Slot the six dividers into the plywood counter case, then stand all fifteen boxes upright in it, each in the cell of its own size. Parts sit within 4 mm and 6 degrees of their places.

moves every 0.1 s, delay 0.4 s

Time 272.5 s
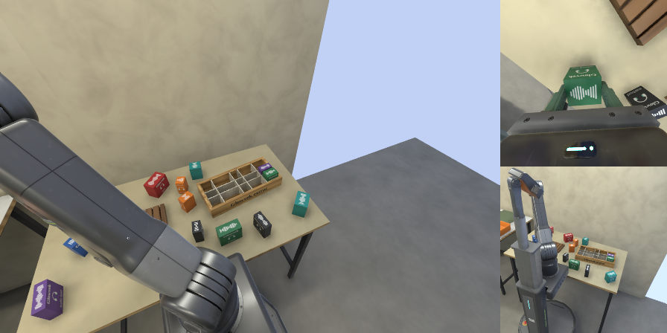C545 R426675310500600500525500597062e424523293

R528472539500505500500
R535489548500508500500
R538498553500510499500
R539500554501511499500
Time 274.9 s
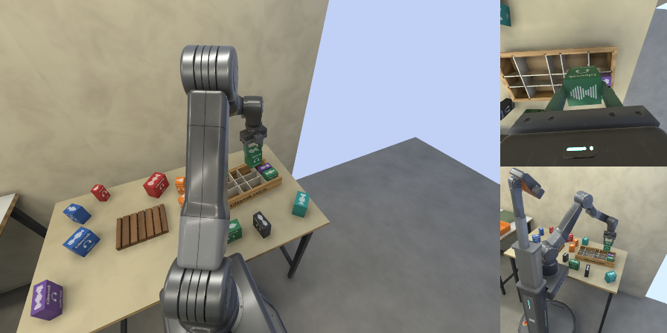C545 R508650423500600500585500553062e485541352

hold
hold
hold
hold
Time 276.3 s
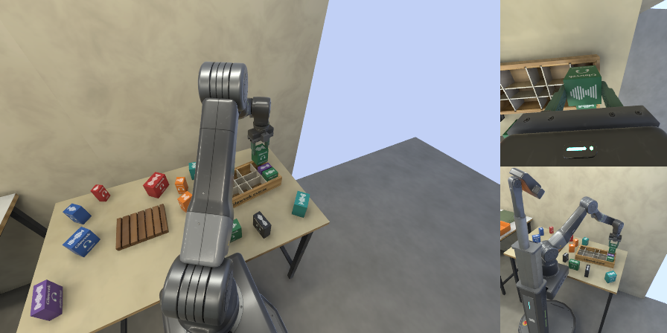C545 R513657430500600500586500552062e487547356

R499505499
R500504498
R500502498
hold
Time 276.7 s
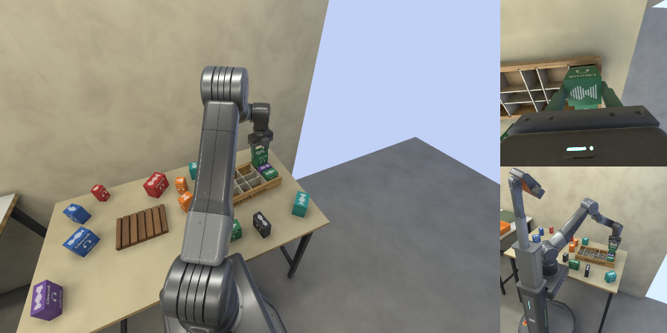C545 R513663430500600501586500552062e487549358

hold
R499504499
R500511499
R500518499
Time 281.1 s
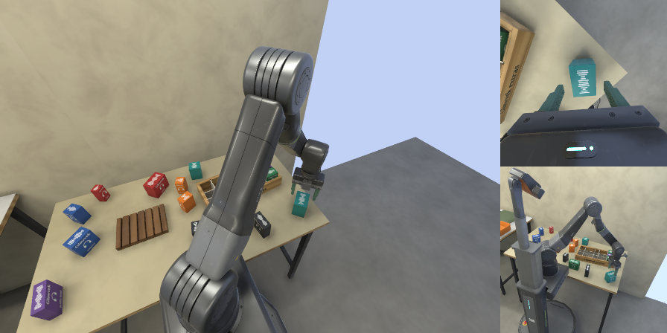C545 R556670372500600500594500465077e514535336

R500504499
hold
R499499499500500500475
hold
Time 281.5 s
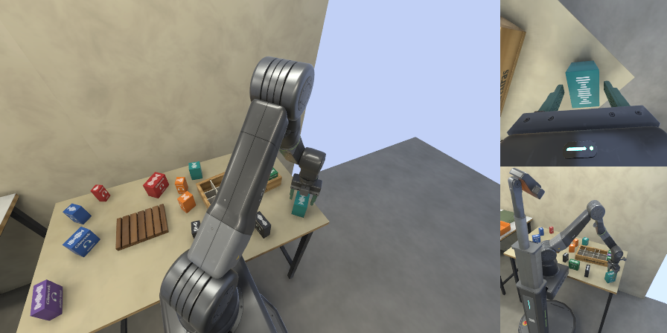C545 R556677372500600500593500464077e516541340

hold
hold
hold
hold
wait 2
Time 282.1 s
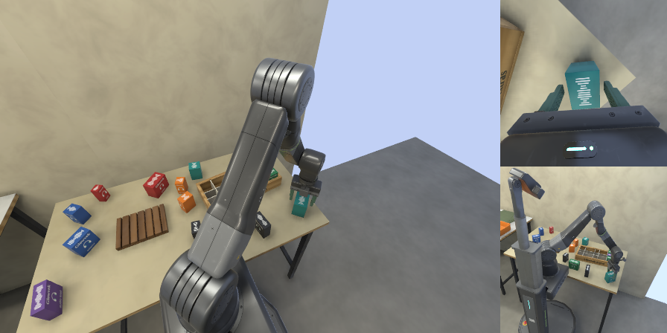C545 R556677372500600500593500464067e517541340

R500489499
R500477499
R499461500
R497450501
R489447508500502500500
R478453516500505500500
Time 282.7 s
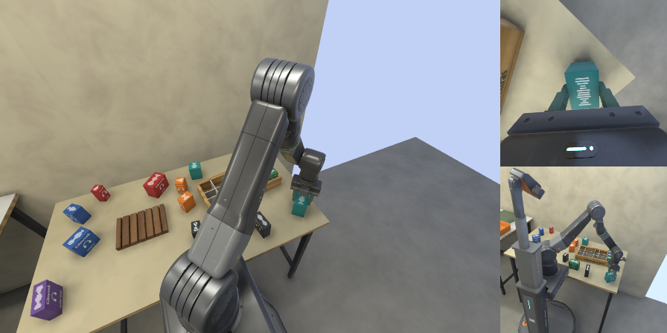C545 R556673372500600500593500464054e515538338

R465470528500510500500
R455486536500515500500
R451496540500517500500
R450499539500518500500
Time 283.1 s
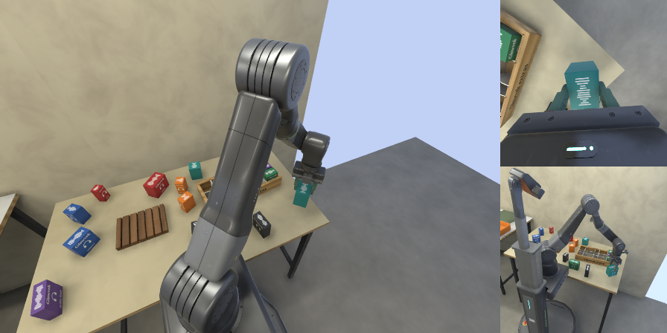C545 R553654375500600500592500462054e506527329

R450500539500518501500
R450500539501518501500
R450500539501518500500
R450499539500518500500
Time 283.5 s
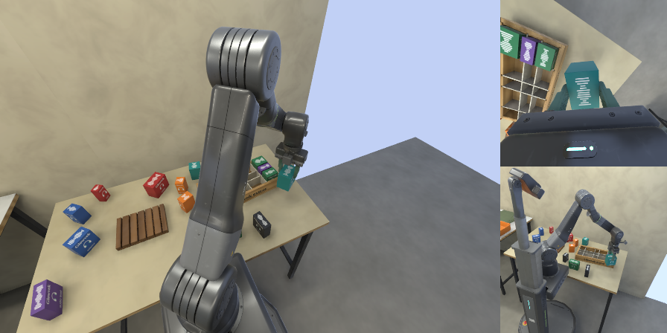C545 R534649390501600499582499443054e495528334

R453502536500516501500
R459506532501512501500
R471512522501507500500
R484514512
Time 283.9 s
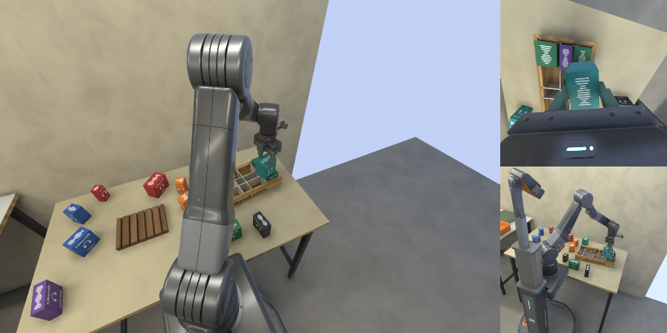C545 R513649407500600499564499423054e484532342

R494509504
R498502500
hold
hold
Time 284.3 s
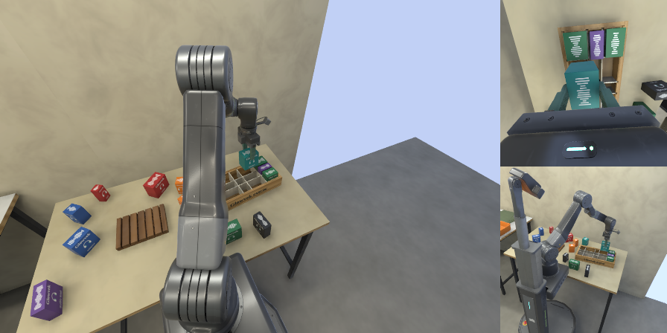C545 R498653419500600499551499414054e478538349

hold
hold
R501499498
hold
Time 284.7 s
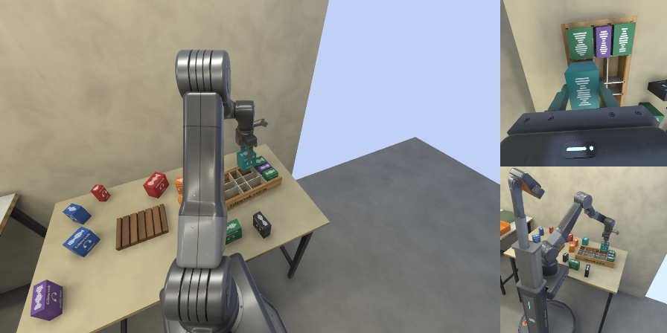C545 R497655420500600500551500414054e478538349

R500498498
hold
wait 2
R500504499
R500510499
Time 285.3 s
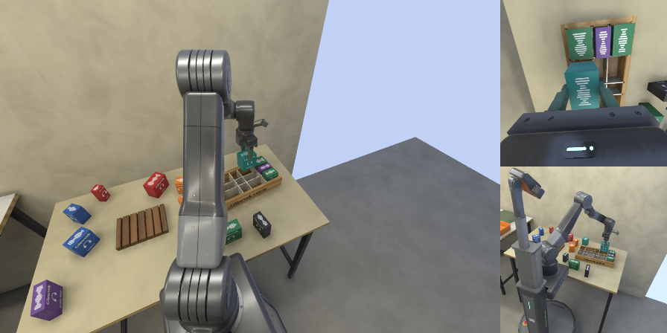C545 R497655420500600500551500414054e478538349

R500514499
R499514499
R499511498
R499508498
R500506499
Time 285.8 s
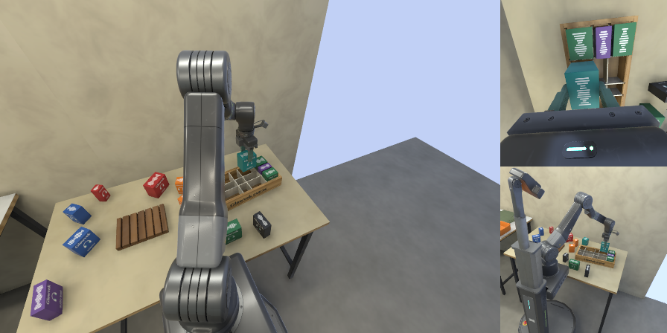C545 R497658420500600500551500414054e478540351

R500504499
hold
hold
hold
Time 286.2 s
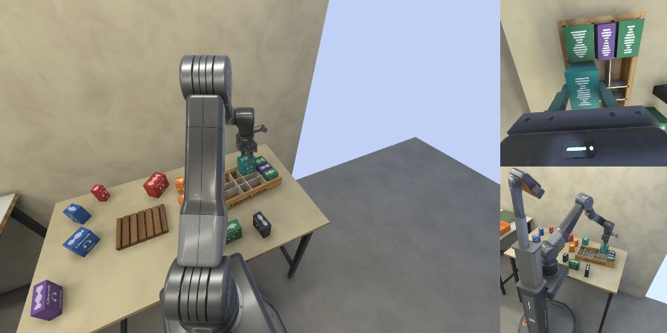C545 R497663420500600500551500414054e478542353

R499505499
R499512499
R499518499
R500520499
R500517499
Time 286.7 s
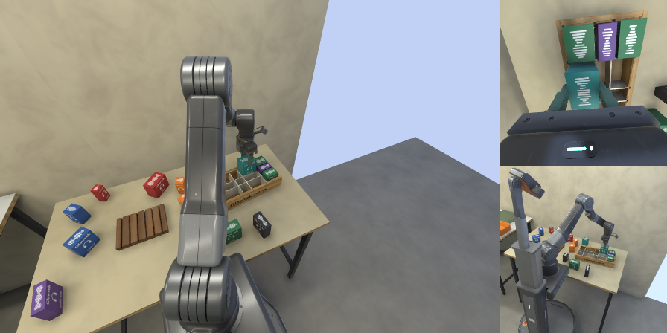C545 R497664420500600500551500414054e478543354

R500512499
R499506498
R499503499500501500509
hold
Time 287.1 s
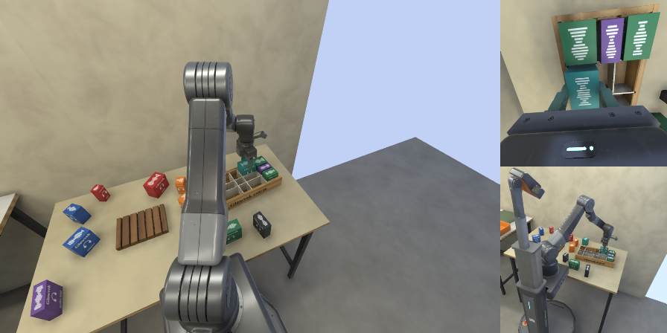C545 R497672420500600500551500414054e478548358

R500500499
hold
hold
hold
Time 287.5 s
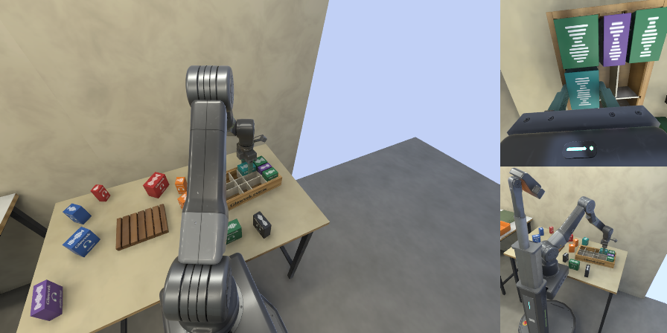C545 R497675420500600499550499414054e478549359

R499497499
R499489499
R498479498500499500514
R490469496
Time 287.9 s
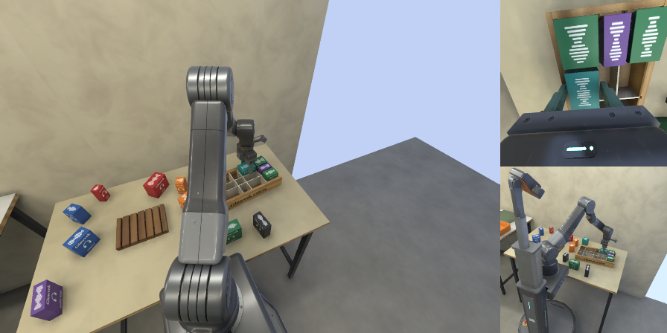C545 R497675420500600499550499414063e479549359

R477464494500497500500
R460472492500493500500
R448484489500490500500
R442493488500488500500
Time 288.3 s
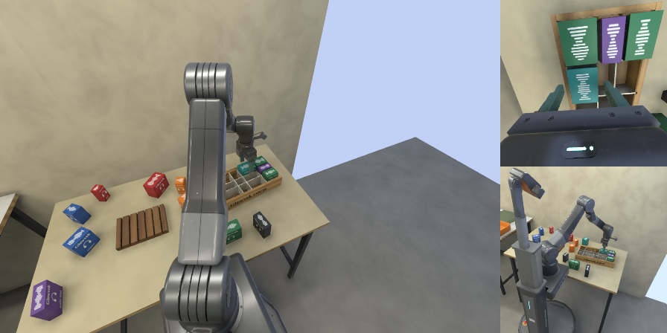C545 R495668419500600499551499414077e477544355

R440497487500487500500
R440499488500487500500
R440500487500488501500
R441500488500488501500
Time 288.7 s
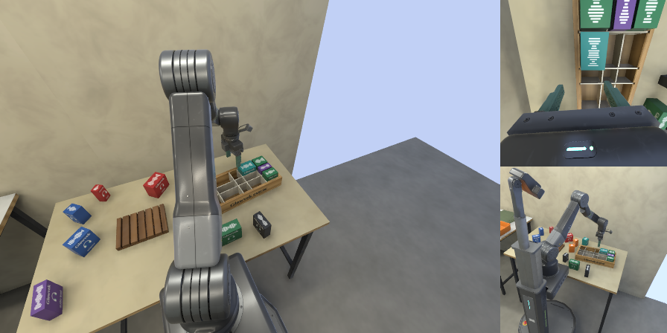C545 R475659416500600499562499422077e467538348

R441499488500487500500
R441499488500487500500
R441499487500487501500
R441499487500487501500
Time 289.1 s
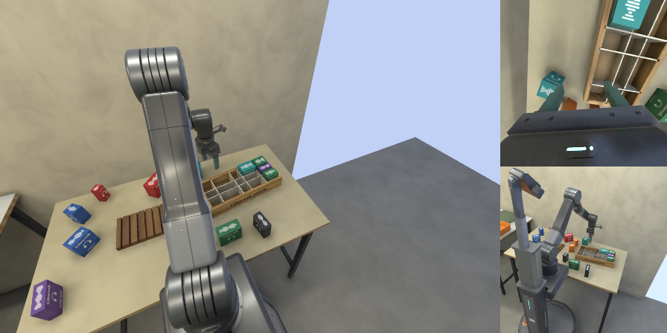C545 R449660411500600500576500435077e454537344

R441499488500487500500
R441500488500487500500
R442501488500488501500
R446506489500490501500
